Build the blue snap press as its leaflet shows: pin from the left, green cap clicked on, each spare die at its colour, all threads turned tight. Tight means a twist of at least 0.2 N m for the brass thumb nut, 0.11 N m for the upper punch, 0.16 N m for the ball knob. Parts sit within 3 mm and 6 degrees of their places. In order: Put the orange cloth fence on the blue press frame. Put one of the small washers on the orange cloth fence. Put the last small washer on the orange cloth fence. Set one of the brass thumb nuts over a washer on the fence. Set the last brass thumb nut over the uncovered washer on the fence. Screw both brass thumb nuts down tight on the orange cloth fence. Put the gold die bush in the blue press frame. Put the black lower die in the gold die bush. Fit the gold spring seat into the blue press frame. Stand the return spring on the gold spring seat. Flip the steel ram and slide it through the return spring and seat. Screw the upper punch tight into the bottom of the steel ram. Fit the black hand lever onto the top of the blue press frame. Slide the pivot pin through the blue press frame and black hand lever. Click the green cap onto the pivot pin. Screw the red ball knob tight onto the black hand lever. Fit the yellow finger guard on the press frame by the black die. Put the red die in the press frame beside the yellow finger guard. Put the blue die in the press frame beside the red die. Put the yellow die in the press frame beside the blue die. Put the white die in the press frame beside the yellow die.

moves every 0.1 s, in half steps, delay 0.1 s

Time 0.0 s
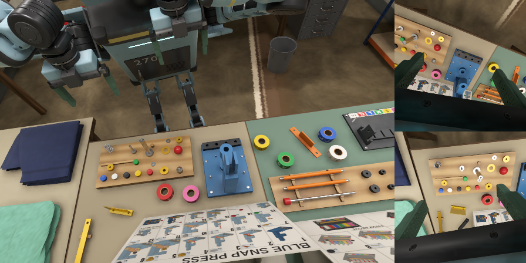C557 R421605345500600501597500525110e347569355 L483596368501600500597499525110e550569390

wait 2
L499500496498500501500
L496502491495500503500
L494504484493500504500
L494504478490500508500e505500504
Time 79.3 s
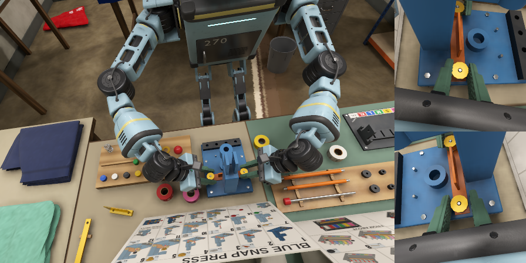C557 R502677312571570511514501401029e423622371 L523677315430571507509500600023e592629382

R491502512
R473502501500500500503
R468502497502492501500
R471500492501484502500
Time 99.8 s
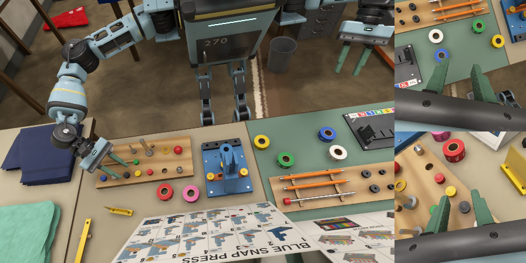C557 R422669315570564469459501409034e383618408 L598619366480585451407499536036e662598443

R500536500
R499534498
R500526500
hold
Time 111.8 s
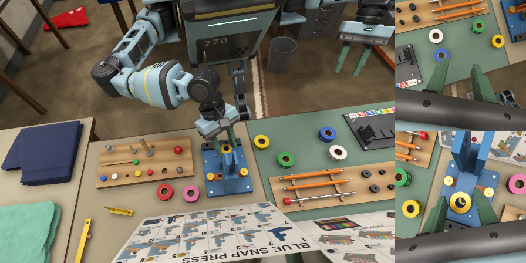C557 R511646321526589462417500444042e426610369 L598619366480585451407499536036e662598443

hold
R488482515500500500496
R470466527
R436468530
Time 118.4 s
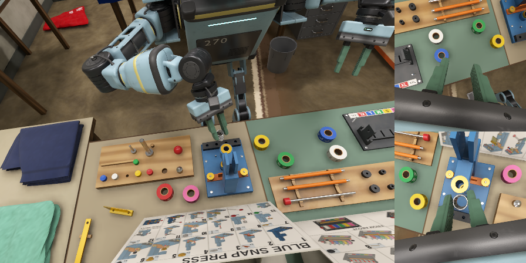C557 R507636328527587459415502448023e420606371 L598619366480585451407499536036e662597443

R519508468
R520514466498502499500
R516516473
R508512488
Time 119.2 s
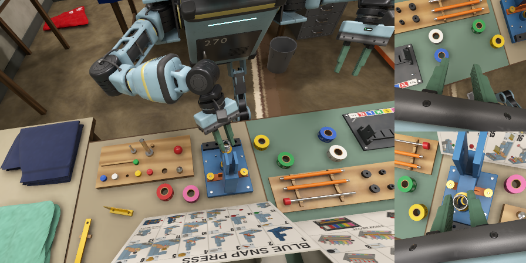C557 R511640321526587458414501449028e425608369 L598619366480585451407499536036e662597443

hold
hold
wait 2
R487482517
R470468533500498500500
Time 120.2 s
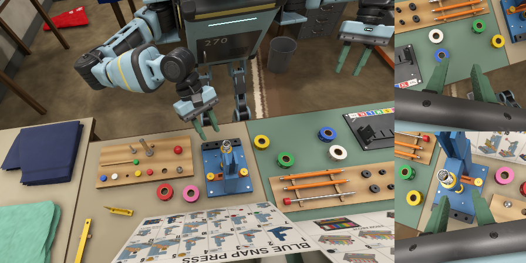C557 R493634330536583458420505440036e404609381 L598619366480585451407499537036e662598444

R391504518488474482500e386514614
R391504518484474481500e398510626
R391506518485474479500
R391504518483474479500
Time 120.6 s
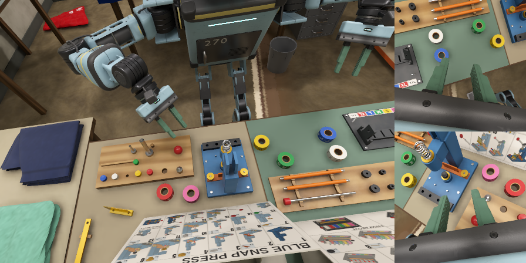C557 R470635334556572458434508425036e382611407 L598619366480585451407499537036e662598444

R400512516482476481500
R409518515484478483500
R415528514484480483500
R422542514483482485500
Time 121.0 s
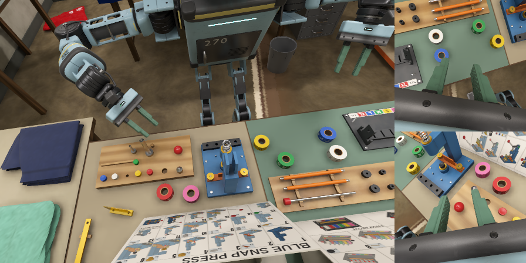C557 R449639337572557461448507415036e374608428 L598619366480585451407499536036e662598444

R428556514485484486500
R441572511485484486500
R456582509487486488500
R476574504492490492500
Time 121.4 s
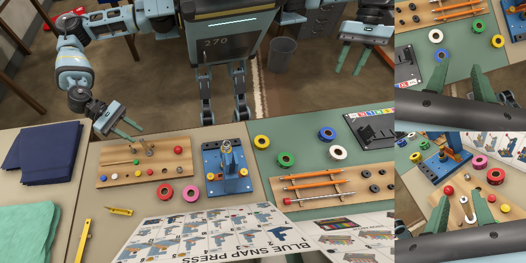C557 R436653339581545463458502409036e374608432 L598619366480585451407499536036e662598443

R493554502
R501528502498498499500
hold
hold
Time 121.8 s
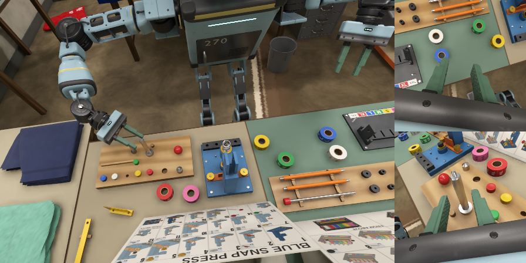C557 R435661340583542464460501408036e374610430 L598619366480585451407499536036e662598443

R500500500
R505502497
R519510491
R531516486
R531518486
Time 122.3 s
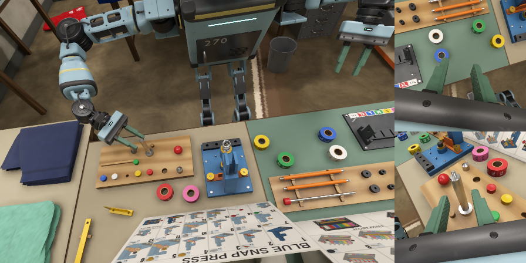C557 R437662339583543464460501408036e375612428 L598619366480585451407499536036e662598443

R526514488
R514508493
hold
hold
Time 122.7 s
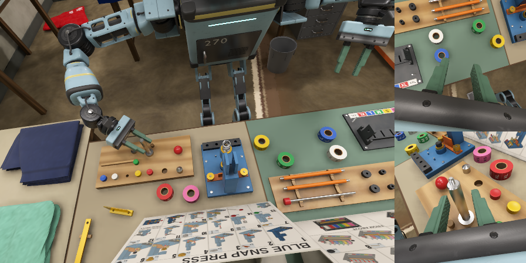C557 R442664337583543464460501408036e375614426 L598619366480585451407499536036e662598443

R500500500500500500472
hold
hold
hold
hold
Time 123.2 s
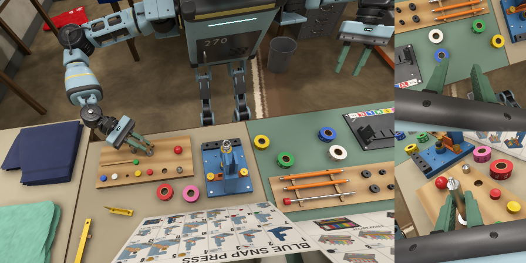C557 R442664337583543464460501408015e375614426 L598619366480585451407499536036e662598443

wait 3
R504474501503502497500 L474500495499506504516
R510450503512504493500 L443498489498514508500
R526446505531510484500 L413496485496526514500
R541456509549514474500 L393496481492536521500
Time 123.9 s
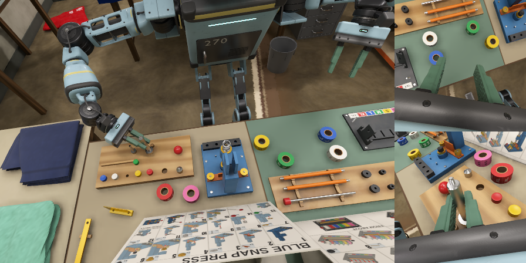C557 R443658337584542465458509410015e375612427 L590619365473583452410496543052e660597437

R549464511556516470500 L383496481489544526500e481504449
R546470513558518470500 L379492480486548529500e481510447
R544474512561516473500 L377490481483550533500e480520445
R542476512561516473500 L379490482480550536500e473528441
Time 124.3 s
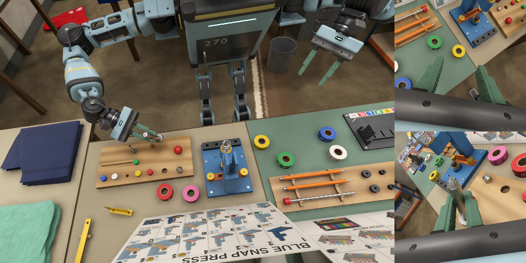C557 R453650340588537472455554429015e376613424 L564617360443571459431486571052e655599425

R541480511563514474500 L381492482477548537500e467538437
R539478510563514476500 L380488484473546538500
R539480510564512478500 L380488484473544538500
R537478510564512478500 L382488483473540538500
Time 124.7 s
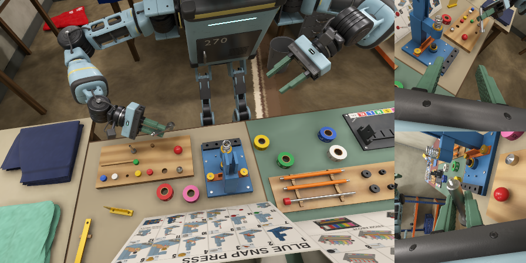C557 R462646342592532479462587468015e377614421 L539615357415546474464486592052e646609410

R537478510564512478500e508500479 L386490484474532536500
R537480510565510480500e508498477 L395490484477526533500
R537478510565508482500e508500477 L416492488483518524500
R537480510567508483500e508502479 L440496492489512516500
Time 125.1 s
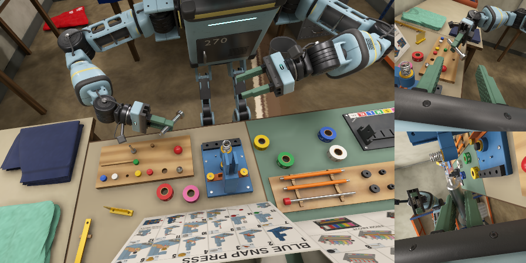C557 R470642344595527487475596516015e378614416 L515613353403520490489497599052e630624396

R536478512567508483500 L470496496
R538478512566506485500
R539478510568504487500
R539478510568504487500
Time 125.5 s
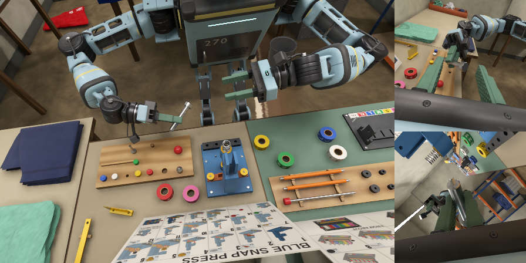C557 R478637346598521494487578562015e380615411 L509612352401515493493500600052e626627394

R539476510569504490500 L500500500
R542474512569502492500
R544474512567500491500
R548472513567500491500e517490469
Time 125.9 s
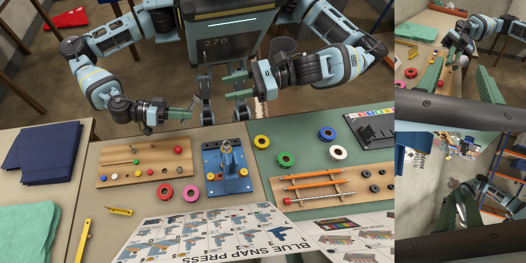C557 R487632349599515501493537593015e383614406 L509612352401515492492500600052e626627394

R544474512557500495500
R537478510544498497500
R521488506525498499500
R508496502509500498500
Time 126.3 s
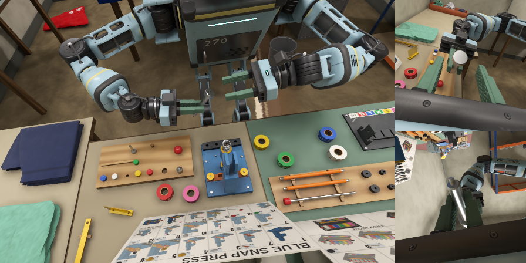C557 R496627351599511508492499600015e386612400 L510612352401515492492500600052e626627394

R500498500
hold
hold
hold
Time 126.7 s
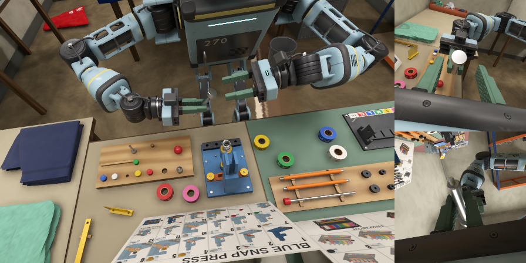C557 R496627351599510507493498600015e386613401 L509612352401515492492500600052e626627394

L480502497501502502500
L458504493
L452506493
L460506495
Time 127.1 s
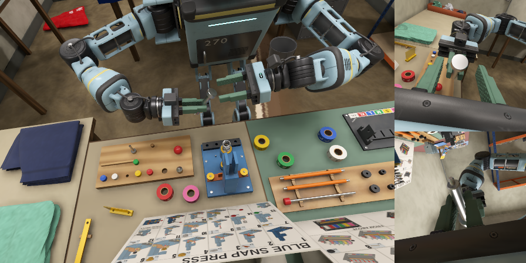C557 R496627351599510507493498600015e386613401 L503613351401514494493499600052e621627391

L475506500
hold
hold
hold
L500500500500500500468
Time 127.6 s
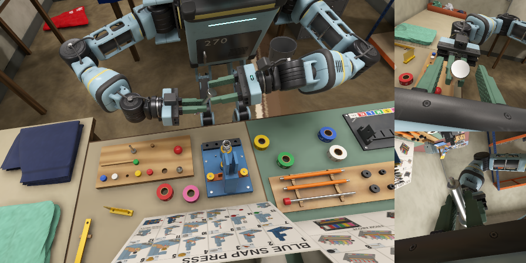C557 R496627351599510507493498600015e386613401 L500614351401514493493499600052e619627390

hold
hold
hold
hold
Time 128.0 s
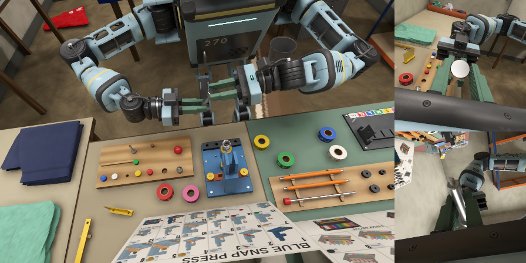C557 R496627351599510507493498600015e386613401 L500614351401514494493499600029e619627390

hold
hold
hold
R500500500500500500518
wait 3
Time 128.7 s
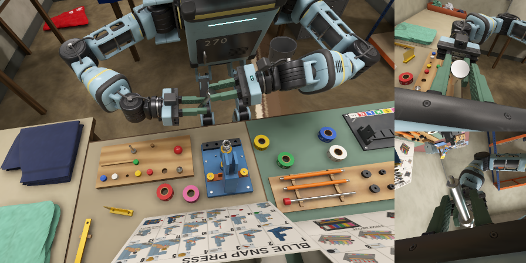C557 R496627351599510507493498600033e386613401 L500614351401515493493499600029e619627390

R486498498 L502486494501496496500
R460494495 L504468485503490490500
R452490493484502500540 L508464469508480477500
R467490493456504501540 L516480450512468464500e505356495
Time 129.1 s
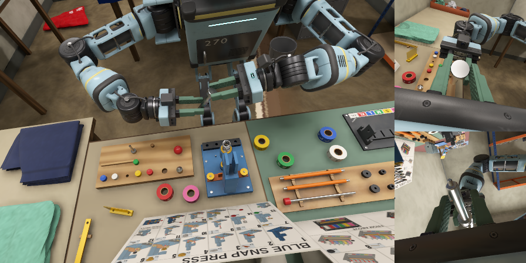C557 R491626350599510507493500600033e384612404 L500610348403520489488498599029e620615388

R484492491435506501540 L521490437514458456500e491342502
R492494490429506501540 L527494433515452454500e470358504
R494494490431506504540 L527494439512454458500e457388505
R496492491430506506540 L523490446507460465500e455418504
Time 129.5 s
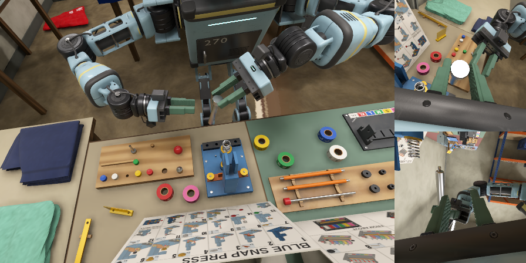C557 R488624348599512497497545589034e382612408 L505608335422552466458496591029e615585389

R498492491429506508540 L517494461506472477500e464448503
R499492489429506510540
R499492489430506512531 L503500497501498498500
R500494492432504515500
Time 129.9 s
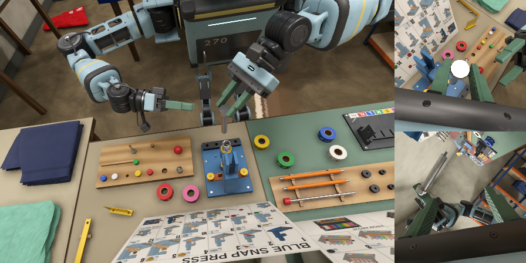C557 R487623346598513486496584554090e380613411 L507607329436563456443500582029e610579389

R500492492432504515500
R498492491431504517500
R498492491433504519500
R500494492434504521500
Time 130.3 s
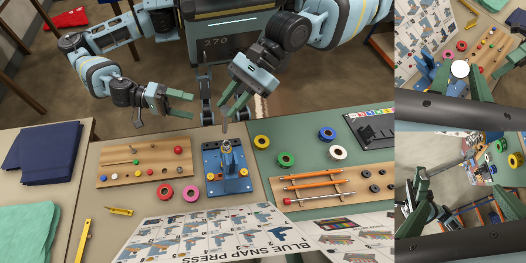C557 R487621344596515475486599505100e380613413 L507607329436563456444500583029e610579389

R503492490434504521500
R500492492434504523500
R500492492435504526500
R500492492436504528500
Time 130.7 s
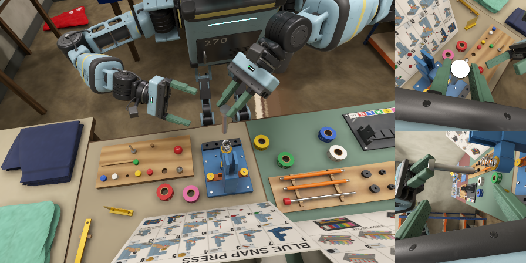C557 R487620342592516465469585458100e379613414 L507607329436563456444500583029e610579389

R501492490436504530500
R501492490438502531500
R498490491442502532500e501480498
R500490492446502531500e498478499
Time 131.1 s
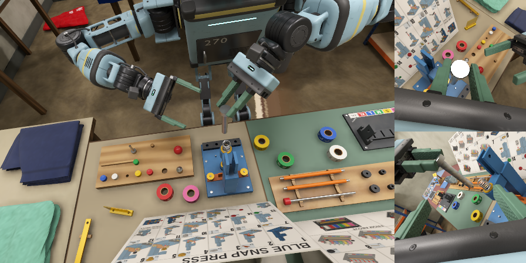C557 R487618340587517455452548426100e379610414 L507607329436563456444500583029e610579389

R500490492450502530500e501480496
R500494492455502527500e501492498
R500494494463502523500e501496498
R499496496480502513500
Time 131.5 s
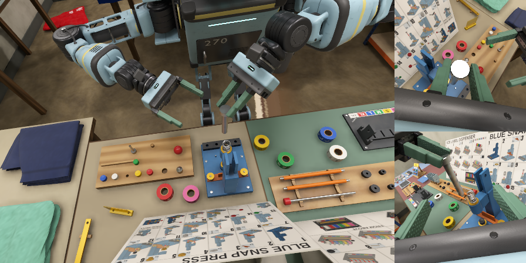C557 R487616338583518447445508417100e379607413 L507607329436563456444500583029e610579389

hold
hold
hold
L502500486
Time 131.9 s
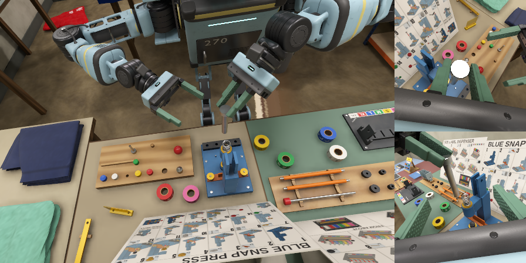C557 R487616338582518445444501417100e379607413 L507607329436563456444500583029e610579389

L503504472
L505506468502500499500
L504504470
L501508482
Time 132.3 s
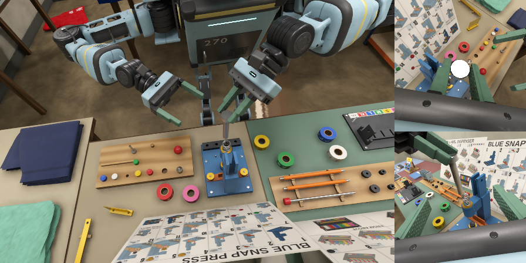C557 R487616338582518445444501417100e379607413 L508608323437564457444500583029e608581387

L500514494
L502516501
L502518501
L500516500
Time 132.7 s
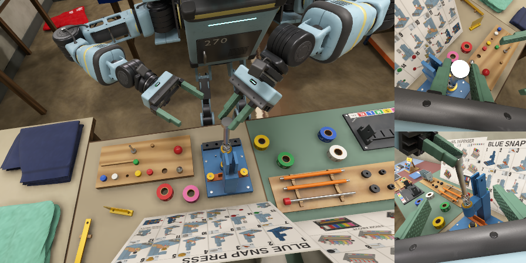C557 R487616338582518445444501417100e379607413 L508611322437564457444500583029e608583387

L500514500
hold
hold
hold
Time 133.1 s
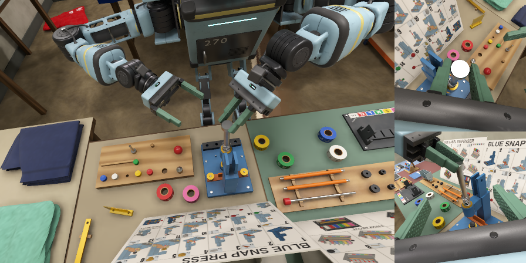C557 R487616338582518445444501417100e379607413 L508614321437564457444500583029e608584386

L500498500
L500502500
L500512500
L500524500
L500528500
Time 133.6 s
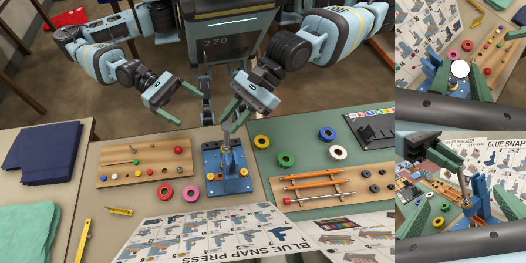C557 R487616338582518445444501417100e379607413 L508616321437564457444500583029e608585386

L500526500
L500520500
L500514500
L500512500
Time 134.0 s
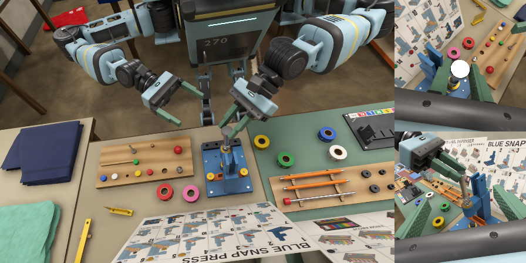C557 R487616338582518445444501417100e379607413 L508621321437564457444500583029e609587385

L500510500e500500500
L500506500e498498499
Le498498499
hold
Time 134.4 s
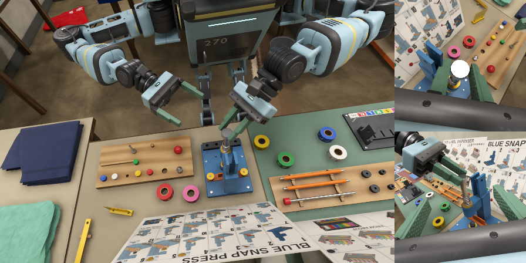C557 R487616338582518445444501417100e379608413 L508623321437564457444500583029e608588385

hold
L500516500
L500532500
L500542500
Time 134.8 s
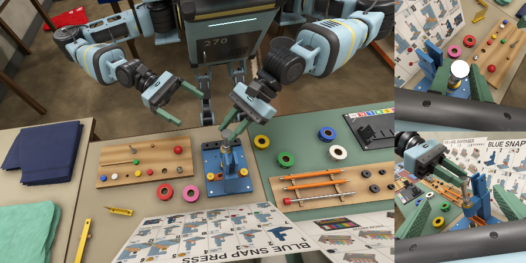C557 R487616338582518445444501417100e379607413 L508626321437564457444500583029e609589385

L501540498
L501538498
L500534500
L500522500
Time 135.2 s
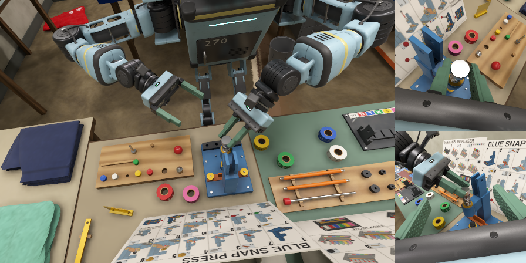C557 R487616338582518445444501417100e379607413 L508635321437564457444500583029e609593384

L500508500500500500513
hold
hold
hold
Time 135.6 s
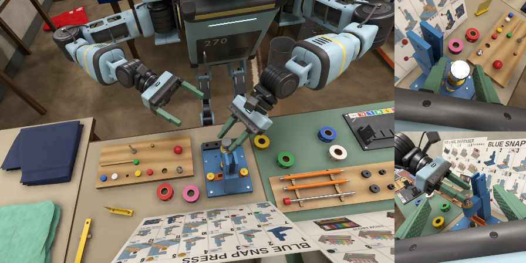C557 R487616338582518445444501417100e379607413 L508636321437564457444500583042e609594384

L500500500
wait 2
R494522490503498505460 L516482511e516482509
R487546480505496512460 L537466523
R479564470509496519460e508510486 L563464534503494497500
R474580466514494526460e509520482 L582474543507488496500
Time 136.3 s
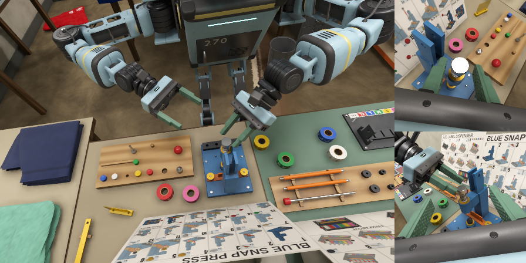C557 R485622335582524447446500416074e380608412 L513631325437564457443500582042e616589388

R469592463516490531469e514514473 L595476547510484494500
R467596460520488534500e518510465 L602484551510482492500
R465600460521488537500e524512457 L606488552513480491500
R465598460519488536500e530510452 L606484552513478491500
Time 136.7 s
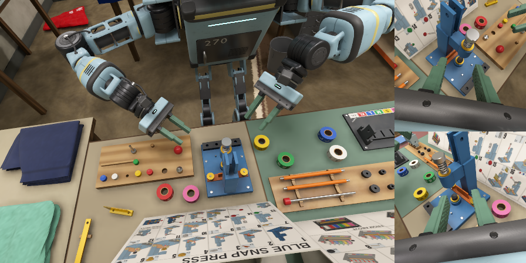C557 R479642327577549459453500412036e384611404 L534627335446570454433498574042e633584401

R465598461518490534500e532512453 L608488552513476491500
R468594464515492529500e530514458 L610488553513476491500
R479578478509494519500e522514471 L610488555511476491500
R490558491 L608486554511474491500
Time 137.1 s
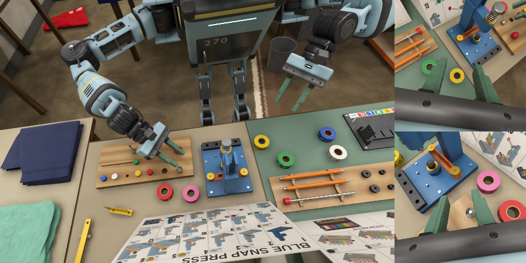C557 R472663319566569472460501408036e390614396 L558624346459577452421496561042e647582417

R497530497501500502500 L608486554510474492500
R500512500 L608486552508476492500
L606486552508480492500
L602486551506482493500
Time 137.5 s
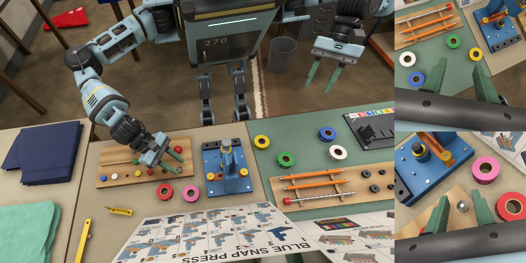C557 R471669318565571473460501408036e391616395 L581621358472582450411498545042e657586435

L586490542505484495500
L564492532504490495500
L535496518503494497500
L513498506
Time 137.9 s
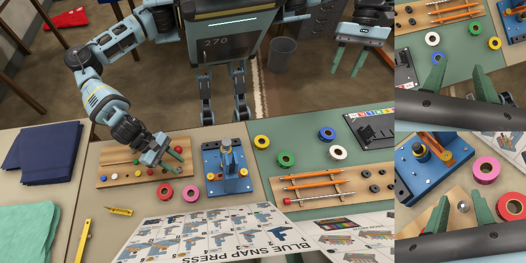C557 R471669318565571473460501408036e391615395 L597619366480584450407500537042e661592446

hold
hold
R499516502
R499534502
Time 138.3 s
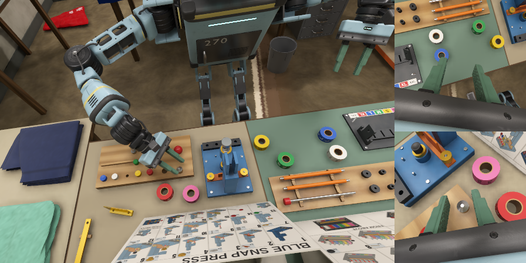C557 R471669318565571473460501408036e391616395 L598619366481585451407500536042e661592446

R499540502
R500534500
R500520500
hold
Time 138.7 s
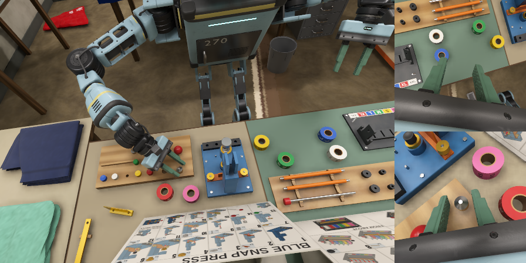C557 R471677319565571473460501408036e392619395 L598619366481585451407500536042e661592446

hold
R500498500500500500476
hold
hold
